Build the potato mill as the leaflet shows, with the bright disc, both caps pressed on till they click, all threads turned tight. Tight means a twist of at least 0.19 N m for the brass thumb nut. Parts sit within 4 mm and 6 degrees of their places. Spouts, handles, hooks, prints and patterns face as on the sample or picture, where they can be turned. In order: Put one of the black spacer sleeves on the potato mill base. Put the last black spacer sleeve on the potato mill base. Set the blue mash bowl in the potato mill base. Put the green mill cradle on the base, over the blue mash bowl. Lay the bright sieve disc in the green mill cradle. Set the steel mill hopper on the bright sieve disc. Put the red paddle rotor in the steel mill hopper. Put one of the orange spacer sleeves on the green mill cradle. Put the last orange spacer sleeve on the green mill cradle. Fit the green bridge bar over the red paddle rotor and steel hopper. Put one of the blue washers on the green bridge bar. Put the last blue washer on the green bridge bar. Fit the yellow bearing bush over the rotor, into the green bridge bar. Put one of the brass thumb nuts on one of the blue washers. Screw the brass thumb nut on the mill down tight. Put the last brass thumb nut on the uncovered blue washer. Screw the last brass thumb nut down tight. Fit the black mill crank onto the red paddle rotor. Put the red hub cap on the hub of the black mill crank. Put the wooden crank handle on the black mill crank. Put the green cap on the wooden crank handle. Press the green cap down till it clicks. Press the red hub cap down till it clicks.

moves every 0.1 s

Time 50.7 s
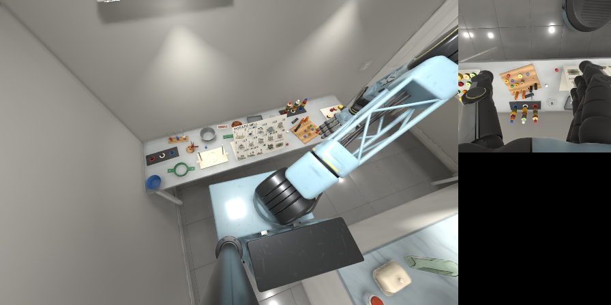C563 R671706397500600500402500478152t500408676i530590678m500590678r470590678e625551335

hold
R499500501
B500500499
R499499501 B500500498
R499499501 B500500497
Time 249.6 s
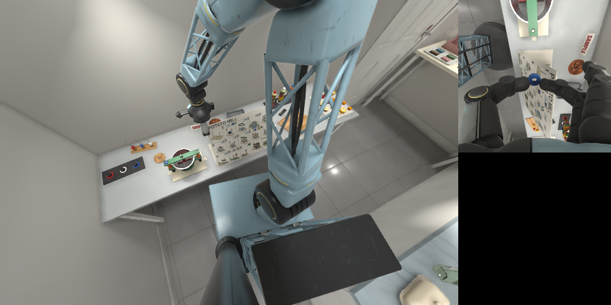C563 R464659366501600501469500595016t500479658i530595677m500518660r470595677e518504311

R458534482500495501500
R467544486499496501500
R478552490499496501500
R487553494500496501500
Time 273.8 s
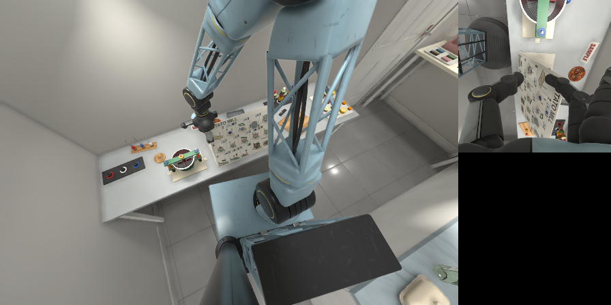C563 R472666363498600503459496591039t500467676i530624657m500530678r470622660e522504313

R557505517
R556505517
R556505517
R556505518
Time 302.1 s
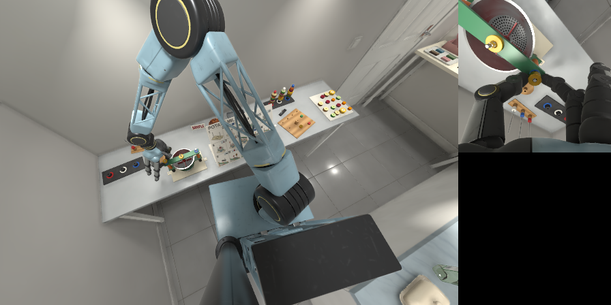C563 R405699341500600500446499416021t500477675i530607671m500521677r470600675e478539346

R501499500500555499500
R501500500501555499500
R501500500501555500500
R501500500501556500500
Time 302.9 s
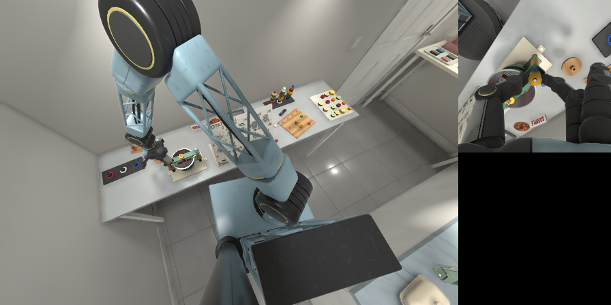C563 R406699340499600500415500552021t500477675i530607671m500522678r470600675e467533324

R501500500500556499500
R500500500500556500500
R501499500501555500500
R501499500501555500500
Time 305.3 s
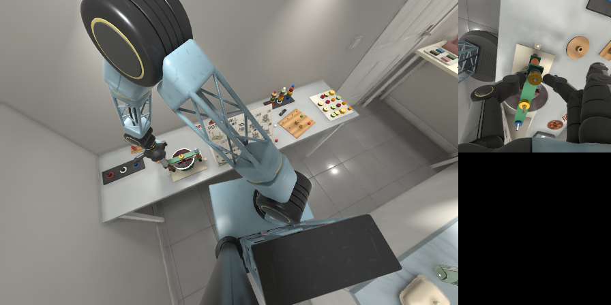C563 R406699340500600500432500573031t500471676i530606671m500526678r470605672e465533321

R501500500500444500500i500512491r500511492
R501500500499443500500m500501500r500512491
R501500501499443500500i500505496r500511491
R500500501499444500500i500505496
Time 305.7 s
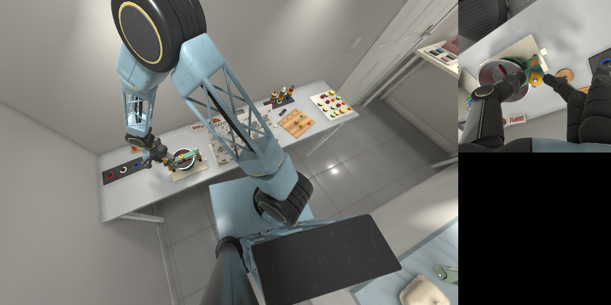C563 R406699340500600500400500502032t500471676i530615665m500527678r470621660e471535332

R500500500500444500500
R500500500500444500500i500505496r500503497
R500500500499444500500i500505496
R500500501499448500500i500505496
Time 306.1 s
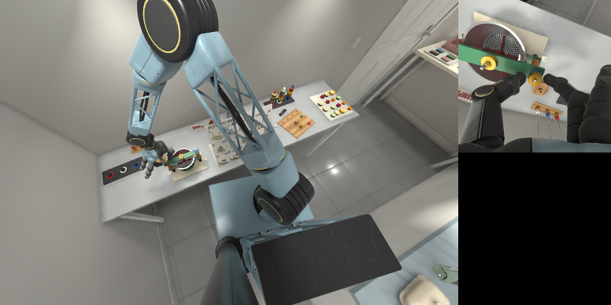C563 R406699340500600500428501431032t500471676i530620661m500527678r470622659e476538342

R500500501499465501500i500505495r500504496
hold
R500499499500498500500
hold
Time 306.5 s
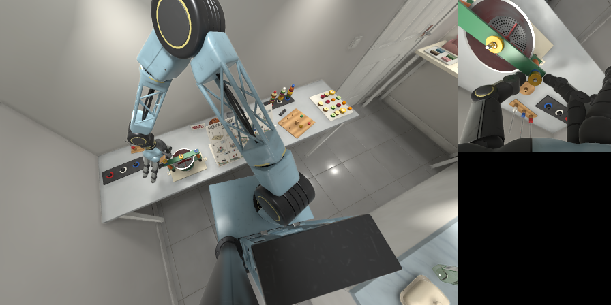C563 R406699341500600500453500412032t500471676i530624657m500527678r470622659e478540347

R500500500
Rt500503500m500497500r500503498
R500500500500502500500t500505500m500495500
Rt500505500
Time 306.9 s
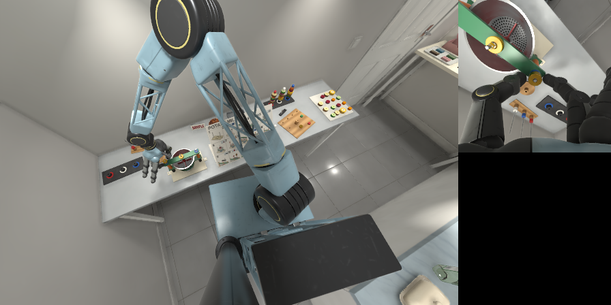C563 R406699341500600500452500412028t500473676i530625656m500525678r470623658e478540347

R500499500500503500500t500505500m500495500
R501500501500503500500t500502499i500499501m500497499
R501500500500504500500t500507497i500496504m500489496r500495504
R500500500500513500500t500511495i500493506m500481492r500493506
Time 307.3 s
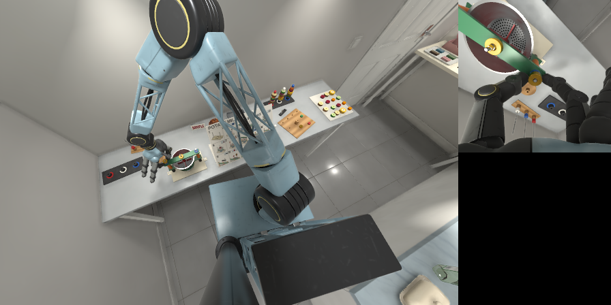C563 R406699341500600500449500414024t500476676i530624657m500524678r470624657e478540346

R500500500500531500500t500512496i500493506m500479492r500493506
R501499500500547500500t500512496i500492506r500492506
R501499500501555500500i500492506r500492506
R501499500501556500500i500492506r500492506
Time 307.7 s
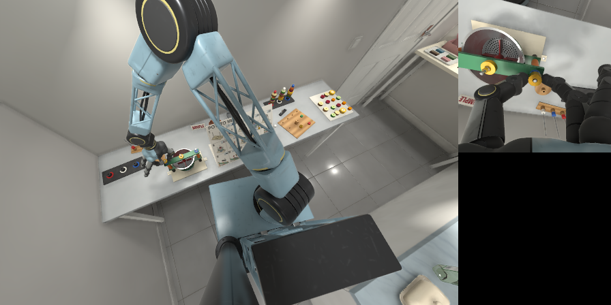C563 R406699341500600500411500455022t500477675i530615665m500522678r470614665e474537338

R501499500500556500500i500492505r500492505
R501499500500557500500i500492505r500492505
R500499500500557499500i500492505r500492505
R501499500500556499500i500492505r500492505
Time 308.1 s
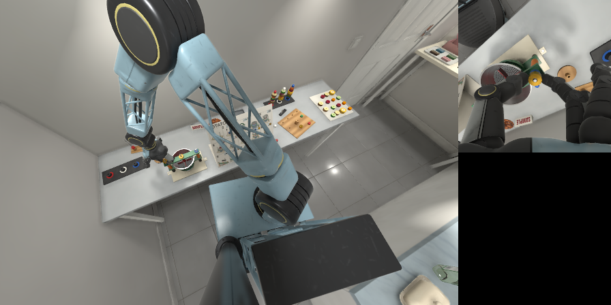C563 R406699340500600500405500533022t500477675i530606671m500522678r470605671e469534327

R501499500500556500500i500492504r500492504
R501499500501556500500
R501499500501556499500
R500499500500556499500i500496502r500497501
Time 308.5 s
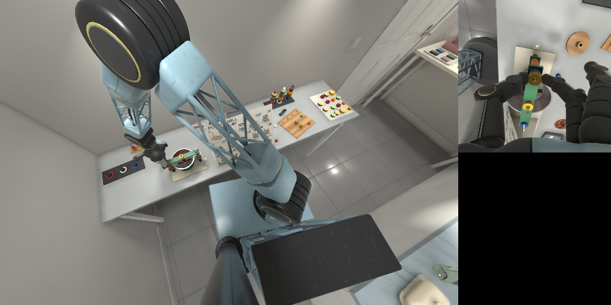C563 R405699340500600500448500585022t500477675i530598675m500522678r470597675e463533317

R501499501500556500500e490500477
R501499501501556500500
R501499500501557500500
R500500500500548500500
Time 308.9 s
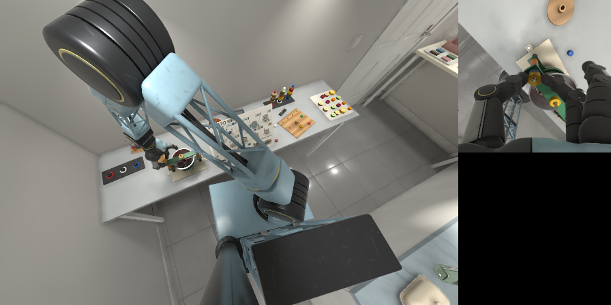C563 R405699340500600500524500597022t500476676i530595677m500521677r470595676e459533307

R501499500500528500500
hold
hold
R500500500500498500500t500511496m500484494
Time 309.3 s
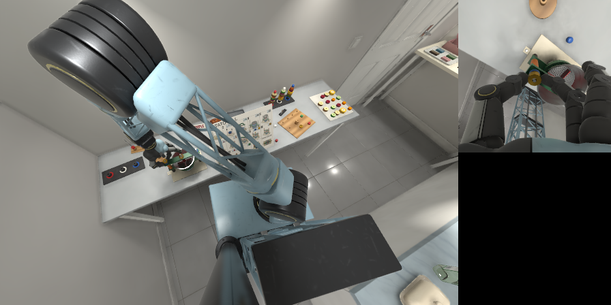C563 R405699340500600500556500583022t500476676i530594677m500521677r470595676e457533304

R500499500500497500500t500505499m500493498
R500499499500496500500t500499500m500500501
R501499499500492500500m500501500
R501500500500476500500t500499500
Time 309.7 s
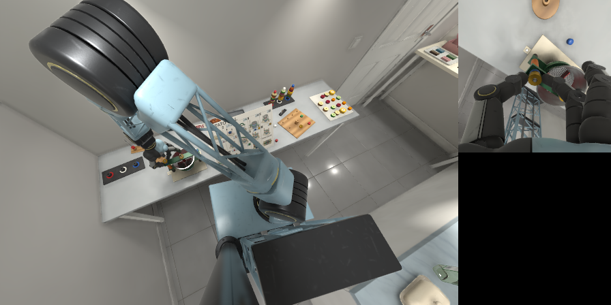C563 R405699340500600500551500586025t500475676i530594677m500523679r470595676e458533304

R501500500500457500500t500499500m500500499
R501500500500446500500t500497499m500501499
R501500500500444500500t500497500m500503500
R501500500500444500500
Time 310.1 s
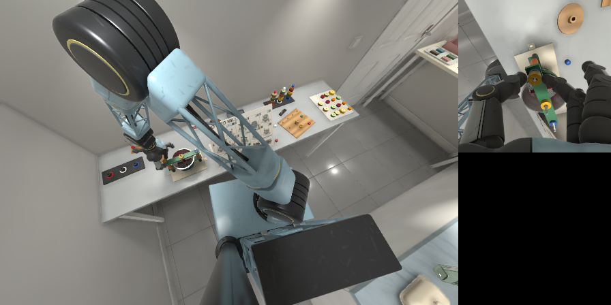C563 R406699340500600500486500599028t500473676i530594677m500525678r470595676e461533312

R501499500499444500500i500504498r500504498
R501499500499444500500t500499500i500517491r500515492
R501500501499445500500t500499500i500523486r500520488
R500500500500445500500i500522486r500520488
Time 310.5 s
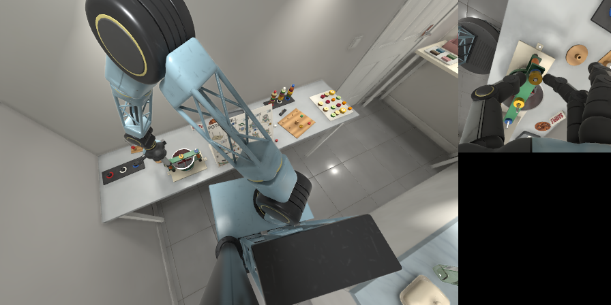C563 R406699340500600500420500560031t500472676i530608670m500526678r470607670e466533323

R500500500500445500500i500514490r500516489
R501500500499444500500i500509493r500510492e515506531
R501500501499444500500r500505495
R500500502499445500500i500503497r500503497
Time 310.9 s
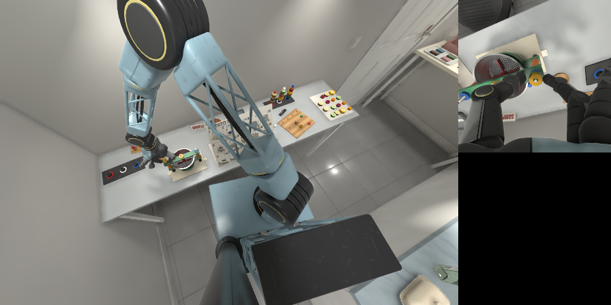C563 R406699340500600500401500486031t500471676i530623659m500526678r470621661e472535334

R500500500500445500500r500505496
R500500500500445500500r500505496
R500500500499445500500i500503497r500504496
R500500501499446500500
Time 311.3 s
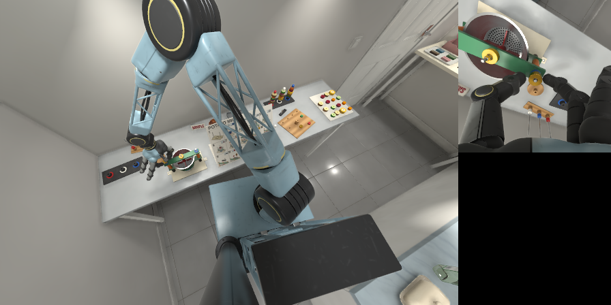C563 R406699341500600501431501427031t500471676i530622660m500526678r470624658e477539344

R500500501499446500500
R499500500500448501500r500504496
R499500500500449501500i500504496
R500500500500450500500
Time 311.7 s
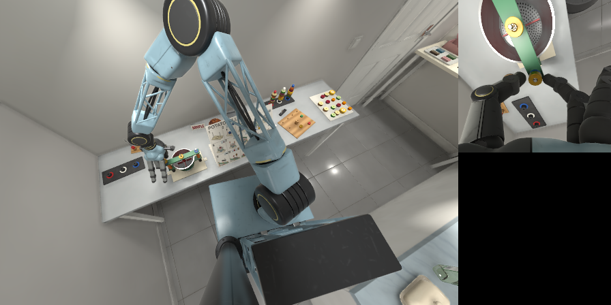C563 R405699341500600500508500400031t500471676i530622660m500526678r470621660e482544354

R500500499500450500500
R500500499499450500500i500503497
R500500499499450500500e512519524
R500500500500451500500i500503497
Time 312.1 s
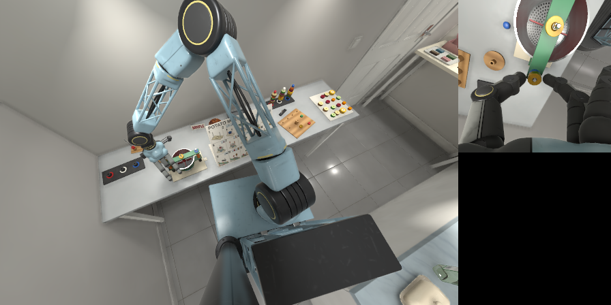C563 R405699341500600500571500429031t500471676i530621660m500526678r470622659e487551363

R500500500500452501500
R499500499500454501500
R500500500500469500500i500503497
R500500500500487500500
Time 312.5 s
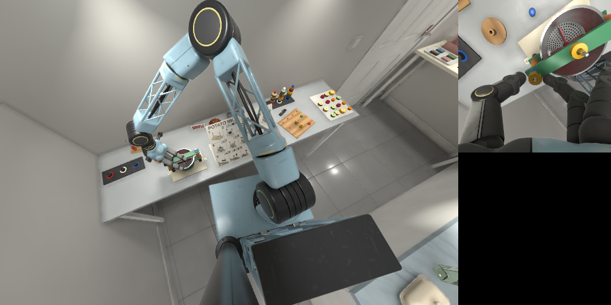C563 R405699341500600500598500479031t500471676i530621660m500526678r470622659e490557370

hold
Ri500503497
R501500500
Rt500503500i500505495m500497500r500503497
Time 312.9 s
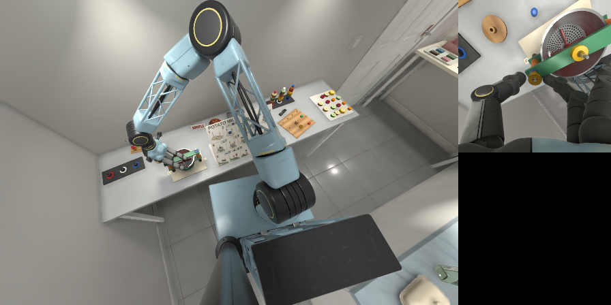C563 R405699341500600500599500483031t500471676i530619662m500526678r470622659e490557370

R500500500500501500500t500505500m500495500
R500500500500502500500
R500500500500503500500t500505500m500495500r500503497
R500500500500503500500t500505500m500501500
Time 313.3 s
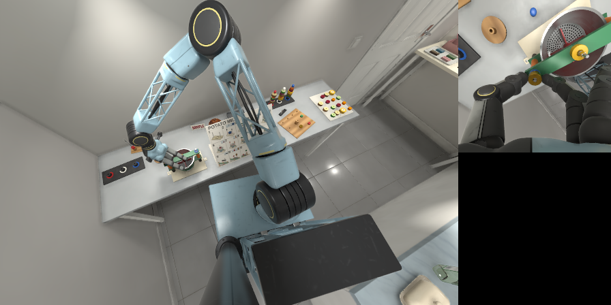C563 R405699341500600500598500481024t500476676i530619662m500523678r470621660e490556369

R500500500500504500500t500504499i500505495m500492498r500503497
R500500500500513500500t500515494i500502498m500474489r500501499
R501500500500529500500t500526487i500499501m500458478r500497502e496493493
R500500500500542500500t500530485i500495504m500454474r500494505
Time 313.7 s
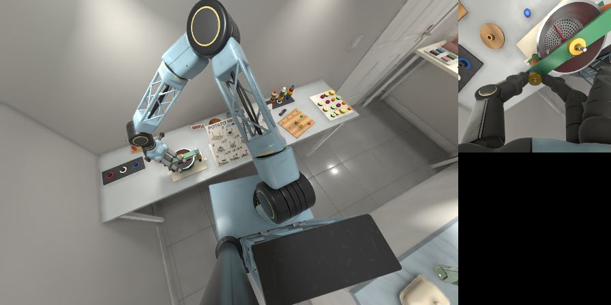C563 R405699341500600500592500462020t500478675i530617663m500521678r470618663e489555368

R500499500500548500500t500530485i500494504m500454474r500493505
R501499500500549500500i500493505r500495503
R501499500500549500500i500494504r500496503
R501499500500549500500i500492505r500493504
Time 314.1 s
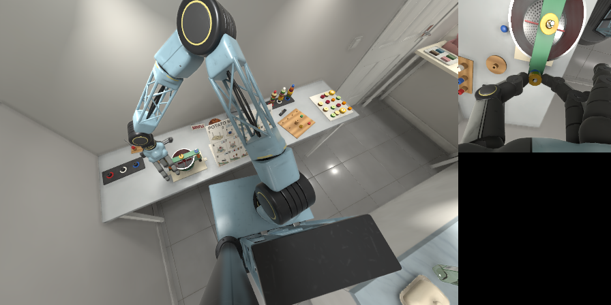C563 R405700341500600500548500412019t500478675i530610668m500521677r470610668e485549360

R501499500500550500500r500493504
R501499500500547500500i500494503r500496502
R501499500500530500500i500495503r500495502
Ri500495502r500495503
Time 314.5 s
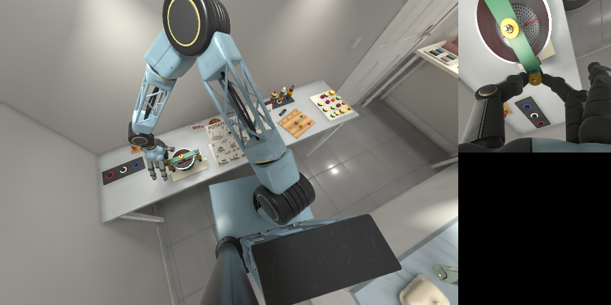C563 R405700341499600500490500401019t500478675i530603673m500521677r470604672e481543353

Ri500495502r500494503
Rr500494503
Ri500496502r500497501
R501499500501512499500i500496502r500497501
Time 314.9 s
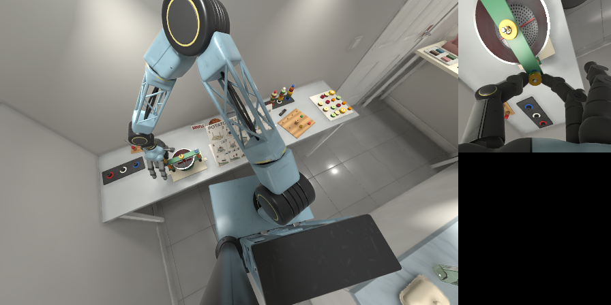C563 R406700341500600500489500401019t500478675i530598675m500521677r470597676e481543353

R501499500501531499500
R501499500500545500500
R501499500500549500500
R501499500500538500500
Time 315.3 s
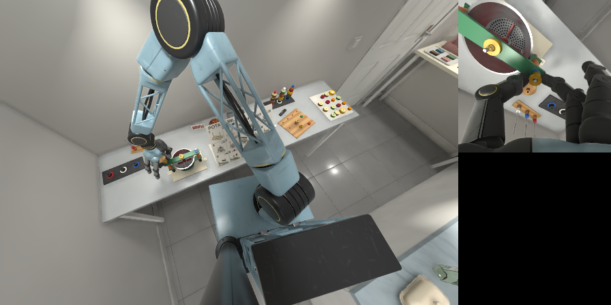C563 R406700341500600499441499420019t500479675i530594677m500521677r470595676e477540345

R501499500501519499500
hold
R501499500500500500500
hold
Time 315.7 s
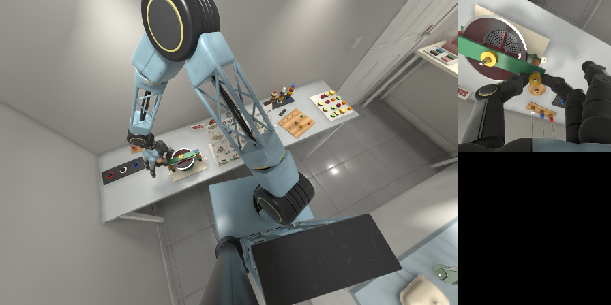C563 R406700341500600500428500431019t500479675i530594677m500521677r470595676e476538343

hold
R501499500501519500500
R501499500501538499500e492494483
R501499499500549499500
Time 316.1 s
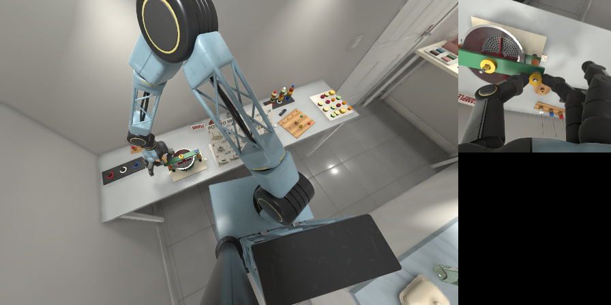C563 R406700341500600500413500451019t500479675i530594677m500521677r470595676e474537340

R501499500500547500500
R501499500500531500500
hold
R501499500500502499500
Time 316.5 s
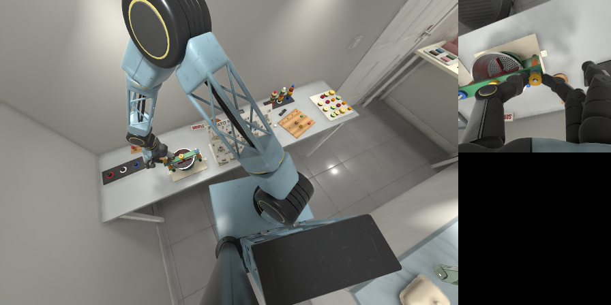C563 R406699341500600500400500493019t500479675i530594677m500521677r470595676e472535335

hold
R501499500
R501499500500510500500
R501499500500529500500
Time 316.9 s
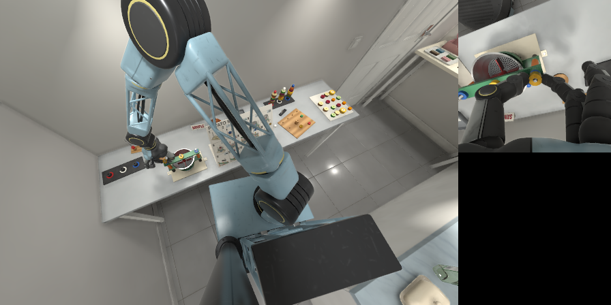C563 R406699340500600500400500498019t500479675i530594677m500521677r470595676e472535333

R501499500500544500500
R501499500501550499500
R501499500500540499500
R501499500500521499500
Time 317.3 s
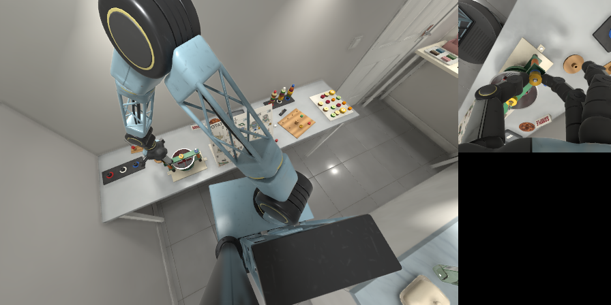C563 R406699340500600500416500554019t500479675i530594677m500521677r470595676e468533325

R501499500500506500500
hold
hold
R501499500500519500500
